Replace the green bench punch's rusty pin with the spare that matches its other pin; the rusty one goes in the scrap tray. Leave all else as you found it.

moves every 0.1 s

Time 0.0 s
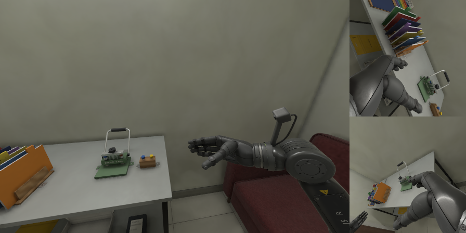C521 R517554318403519484486515598096t515488623i521606624m504606625r487607622l472604602e606603270 L375571285551517584581458459096t515512623i521394624m504394625r487393622l472396602e390621198

R501499500 L501499500
hold
Ri501500500r500489501l500498501
Ri502500500m501500500r500458494l502476507
Rm502500500r502436467l506446496
Rm502500500r503448447l507438468
Ri501500500r502476454l504461454
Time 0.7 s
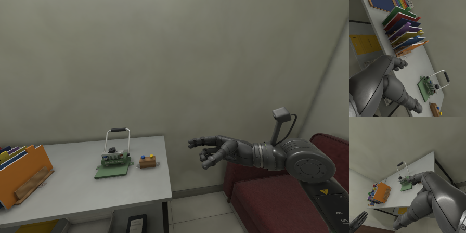C521 R517554318403519484486515598096t515488623i523606624m506606625r489544592l477551599e606603270 L375571285551517584581458459096t515512623i521394624m504394625r487393622l472396602e390621199

Rr501496475l502487462
Rr500500493l500501483
hold
Rr500500498 Lm500502500
Rl501500499 Li498500500m500519499r500511501l500502501
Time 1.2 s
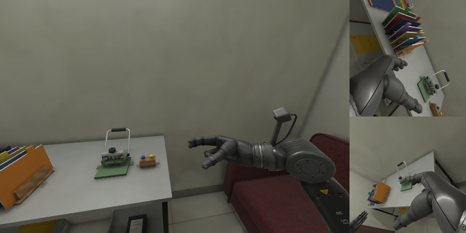C521 R517554318403519484486515598096t515488623i524605624m506606625r490540567l478539561e606603270 L375571285551517584581458459096t515512623i521394624m504395625r487393622l472396602e390621199

Li496500500m500544485r500542494l502524507
Li495500500m501556462r502564467l506554496
Lm502543456r503553448l507562468
Li498500500m502519468r502524454l504539454
Lr501504475l502513462
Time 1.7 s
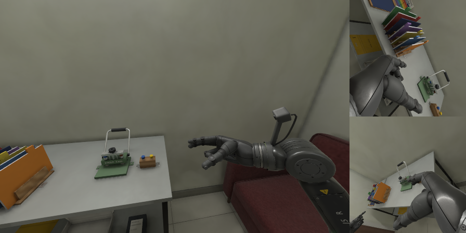C521 R517554318403519484486515598096t515488623i524605624m506606625r490540566l479539560e606603270 L375571285551517584581458459071t515512623i516396624m506456580r490460572l478462570e390621199

Lm501501494l500499484
Ri500498501 Li499501500m500500495r500500496l501500495
R501500501499502498500t500506501i500491501m500494500 L503497504499500503500t500494501i499506501l501500497
R502501503498504494500t500511501i500486501m500488500 L508493510497501507500t500489501i500511501
R502501505496507490500t500511501i500488500m500488500 L513489517495502512500t500488501i500514501l500500499
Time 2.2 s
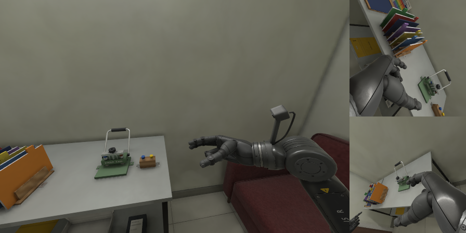C521 R517555319404523487491518598085t515496624i524594626m506598625r490540566l479539560e607601271 L377570288551522583583462460059t515504624i515404625m506456575r490460566l479461560e388619199

R502502507494509487500t500512500i500490499m500488500 L517487522494502516500t500487500i500513500
R502503507494511485500t500513500i500489500m500488500 L519485525494502518500t500487500i500513500
R502503508494511484500t500513500i500488500m500488500 L520485526493502518500t500487500i500512500
R502503508494511484500t500513500i500494500m500488500 L520485526493502518500t500486500i500513500
R501502508493511484500t500504500i500495500m500495500 L520485526493502519500t500488500i500512500
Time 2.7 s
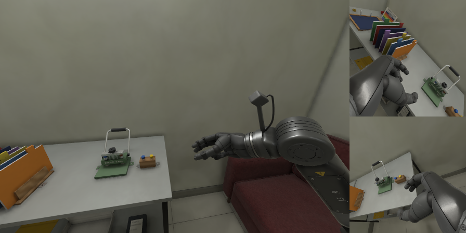C521 R518558324412547500515528595051t515514624i524580625m506580625r490540566l479539560e607587278 L386564300543546578590485460030t515485624i515424625m506456574r490460566l479461560e374603205

R501503508493511484500t500503500i500497500m500495500 L521484526493502519500t500490500i500505500
R501502508494511484500t500503500i500497500 L521484525493502518500t500493500i500505500
R501503508494511483500t501514498i500494499m500492498r500501499l500500498 L521484526493502518500t500496499i500507499m500500499
R501502508494511484500t500501500i500499500m500499500r500501500l500500499e487465514 L521485526493502519500t502479494i503526493m500500497r500500498l500499498
R501503508493511484500t501510499i500494500m500494499r500500499e490458510 L521485526493503519500t500499500i500501500m500500501r500500501l501500500
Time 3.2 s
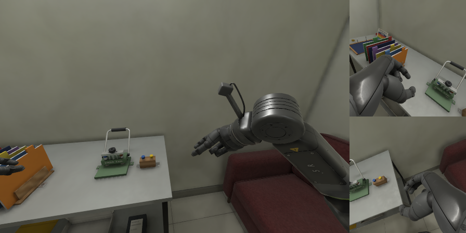C521 R519560329430570509542531586038t515521624i524575625m506575625r490541566l479539559e601572286 L396558313526568569589510456004t516468622i517443622m506456572r490460565l478461559e363577219

R501503508493511484500t499495501i500502501m500503501r500500501l500500501e491456507 L521485525494503518500t501484496i502514496m500500499r500500499l501500499
R501503508494511484500i500502500e489454505 L521484525494502518500t499510503i498486504m500500502r500500501l500500501
R500503508494511484500e486455504 L522485525493502519500i499491502
R500503508494511484500t500497500e482456503 L522485526493502519500
R500503508494511484500e478457502 L522485526493502519500
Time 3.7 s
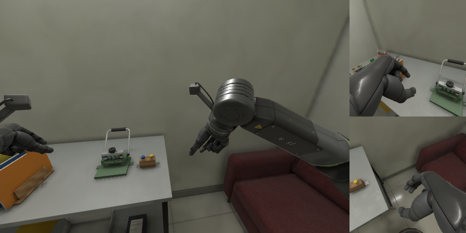C521 R520563333454588511565525572044t515518624i524576625m506577625r490540566l479539560e595549288 L405552326505580559581532450016t515475624i515431625m506456574r490460566l478461560e365550236

R500503508494511484500e476460501 L522485526493502519500
R500503508494511484500e472463501 L522485525493502518500
R500503509494511484500e469466500 L521486525494503518500e524466532
R500504508494511484500e465467499 L522486525494503518500e526471532
R501506509493511485500e464474499 L521489524493502518500
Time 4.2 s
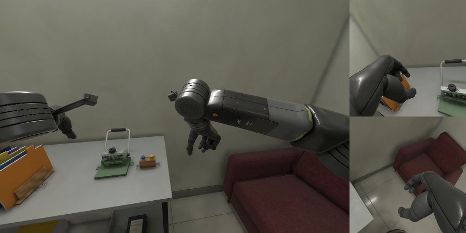C521 R521566338482598506583512555044t515517624i524576625m506577625r490540566l479539560e581531289 L415546339480585549565549442018t515476625i515431626m506456574r490460566l478461560e376530253

R500503509494510485500e462478499 L520486523494502517500
R500503507495509487500e466486500 L518489519495502515500
R500501504497507490500e473491500 L514491514497502511500
R501501502498504494500e483495500 L509494508498501507500
hold
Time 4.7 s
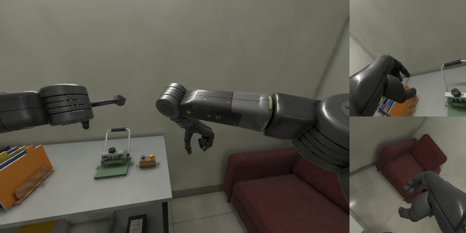C521 R521568341500600500590500544044t515517624i524576625m506577625r490540566l479539560e566523288 L421542347464582544553557437018t515476625i515431626m506456574r490460566l478461560e388521262

L502498499500500501500
L501499498
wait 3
R501498498
R502498498 L501497498
hold
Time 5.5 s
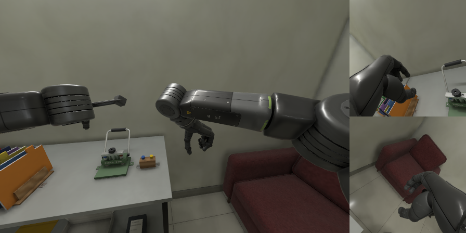C521 R521568341500600500590500544044t515517624i524576625m506577625r490540566l479539560e566523288 L421542347463582544552557437018t515476625i515431626m506456574r490460566l478461560e388521263

hold
hold
hold
B503505502
B508514505
B513524509
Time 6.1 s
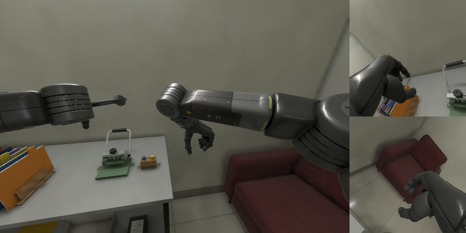C521 R521568341500600500590500544044t515517624i524576625m506577625r490540566l479539560e564523289 L421541347463582544552558437018t515476625i515431626m506456574r490460566l478461560e386521263

B518533513
B523542517
B527549520
B529554521
B530557523
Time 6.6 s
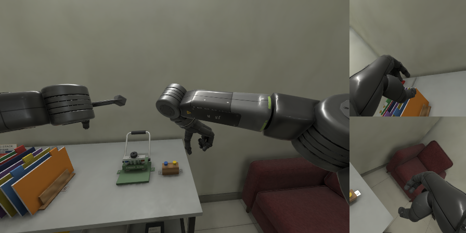C521 R521568341500600500590500544044t515517624i524576625m506577625r490540566l479539560e565523288 L421542347463582544552557437018t515476625i515431626m506456574r490460566l478461560e388521263

B532560524
B532561524
B531559523
B530556522
B528550520
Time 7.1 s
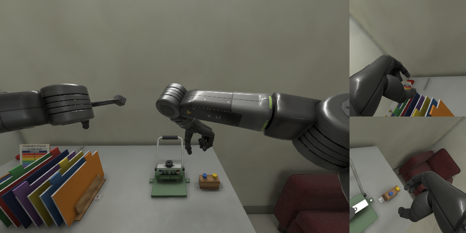C521 R522568341500600500590500544044t515517624i524576625m506577625r490540566l479539560e563523290 L421542347464582544553557437018t515476625i515431626m506456574r490460566l478461560e385521263

L504497498 B524544517
B519536514
R503498497 B515527511
B510518507
B504507503
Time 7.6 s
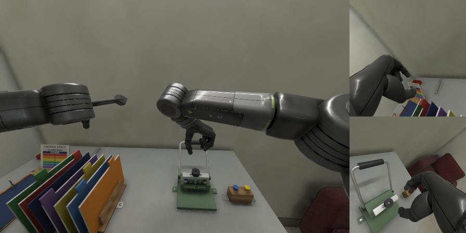C521 R522567340501600500590500544044t515517624i524576625m506577625r490540566l479539560e568523287 L422541347464582544553557437018t515476625i515431626m506456574r490460566l478461560e390520262

hold
hold
hold
hold
hold
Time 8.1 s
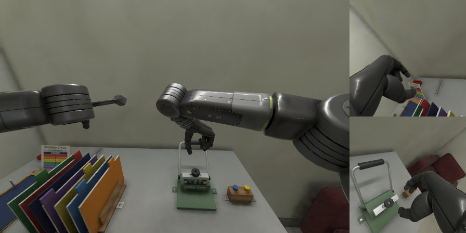C521 R521568341500600500590500544044t515517624i524576625m506577625r490540566l479539560e566523289 L421541347463582544552557437018t515476625i515431626m506456574r490460566l478461560e388521263

hold
hold
hold
R500512501e497498499 L501499499
R499525503500501500500e494497499 L500499499
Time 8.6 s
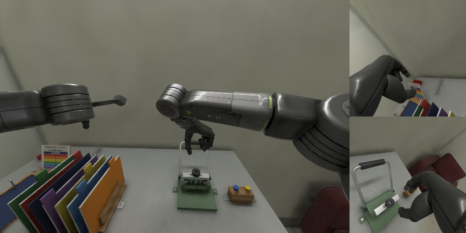C521 R521569341500600500590500544044t515517624i524576625m506577625r490540566l479539560e566523288 L421541347463582544552557437018t515476625i515431626m506456574r490460566l478461560e388521263

R499530504e493499500
R500524503e496503502
R501514501
hold
hold
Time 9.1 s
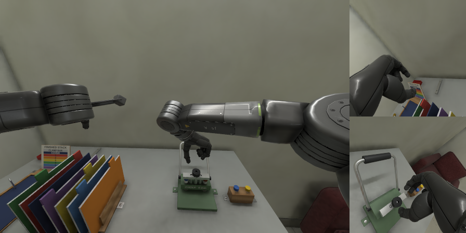C521 R521579343500600500590500543044t515517624i524576625m506577625r490540566l479539560e564523288 L421541347463582544552557437018t515476625i515431626m506456574r490460566l478461560e388521262

R501499499
hold
hold
R503512497t500503500i500499500m500499500r500500499
R504525496t500509499i500496500m500496499r500500498l500500498
R506532496t500501500i500499500m500499500r500500499l501500500
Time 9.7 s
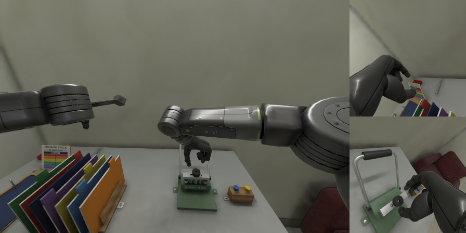C521 R522585342500600500590500543040t515520624i524575625m506576625r490540566l478539559e565525290 L421541347463582544552557437018t515476625i515431626m506456574r490460566l478461560e388521263

R505530497
R503525497r500500501l500500501
R501519498
R501510498
R501504498
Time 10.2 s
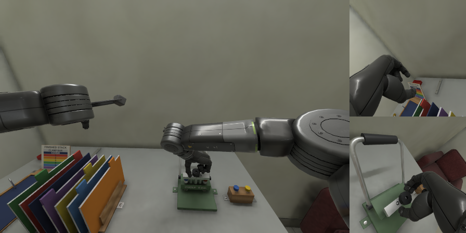C521 R523596341500600500590500543042t515519624i524575625m506575625r490540566l478539560e566531292 L421541347463582544552557437018t515476625i515431626m506456574r490460566l478461560e388521262

hold
Rt500503500i500498500m500497500
Rt500505500i500492500m500492500
Rt500505500i500490500m500490500
Rt500505500i500495500m500495500
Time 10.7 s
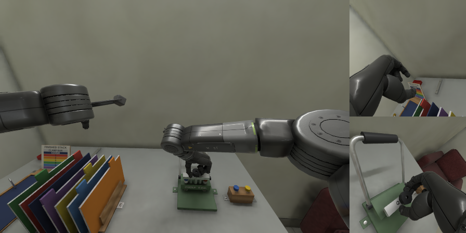C521 R523597341500600500590500543034t515522624i524571625m506571625r490540566l478539560e567531292 L421541347463582544552557437018t515476625i515431626m506456574r490460566l478461560e388521262

Rt500504500i500501500m501500500
Rt500504500m500501500
Rt501508498i499494499m500494498
Rt503527490i498482495m499483493r500500498l501500498
Rt505542479i497473490m499475488r500500497
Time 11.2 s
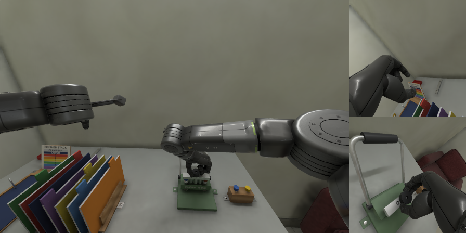C521 R523597341500600500590500543027t515527624i524570626m506569626r490540566l478539560e567531292 L421541347463582544552557437018t515476625i515431626m506456574r490460566l478461560e388521262

Rt505543478i497473490m499475488l501500497
Rt505543477r500500497
Rt506544476m499476488r500500497l501500497
Rt506539480i494478492m499479490
Rt505532486i494482494m499483493r500500497l500500498
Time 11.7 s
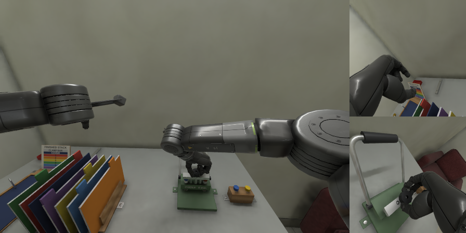C521 R523597341500600500590500543022t514529623i528566625m505566625r490540561l479539555e566531292 L421541347463582544552557437018t515476625i515431626m506456574r490460566l478461560e388521262

Rt505524491i494485496m500487495l500500498
Rt504516495i495489497m501491497r500501497l500500498
R501498499500489500500t504514496i496489497r500501497l500501498
R501498499500469500500t504517495i497487496m501490496l500501498
R501499499500452501500t503523492i497484495m501488495r499501498
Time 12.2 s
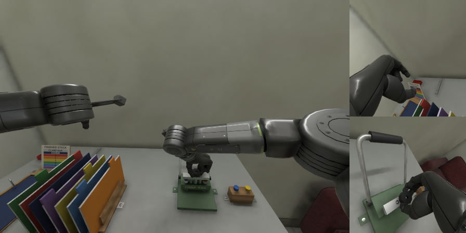C521 R523597341501600500581500559024t516527624i525568625m505566625r490541557l479540552e571530291 L421541347463582544552557437018t515476625i515431626m506456574r490460566l478461560e388521262

R501498499500446501500t504532487i496480493m500484493l500501499e547498486
R500498499500445501500t505542478i496475490m500479490r499501499
R500498498500446500500t504536484i496478492m500482492r500502499l500501499
R500498498500446500500t504534486i496479493m500484493
R500498498500446500500t505537483i495477492m500482492e540518485
